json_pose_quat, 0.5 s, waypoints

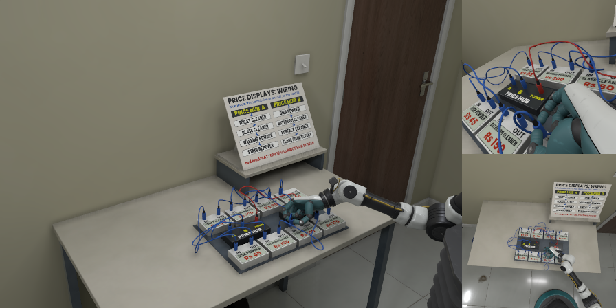R 599 -229 56, 34 74 -58, 93 -37 7, 2, tips 18 34 106, 18 57 108, 7 46 62, -10 43 56, -22 42 51. Base. Camera 465 1041 899, 24 -87 -42, -96 -27 2
{"arm": {"position": [0.599, -0.229, 0.056], "rotation": [0.227, -0.728, -0.512, -0.396], "gripper": 0.002, "thumb": [0.018, 0.034, 0.106], "index": [0.018, 0.057, 0.108], "middle": [0.007, 0.046, 0.062], "ring": [-0.010, 0.043, 0.056], "little": [-0.022, 0.042, 0.051]}, "base": [0.000, 0.000, 0.000]}

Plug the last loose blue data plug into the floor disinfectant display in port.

{"arm": {"position": [0.599, -0.230, 0.053], "rotation": [0.229, -0.726, -0.512, -0.398], "gripper": 0.000, "thumb": [0.019, 0.046, 0.100], "index": [0.021, 0.045, 0.101]}}
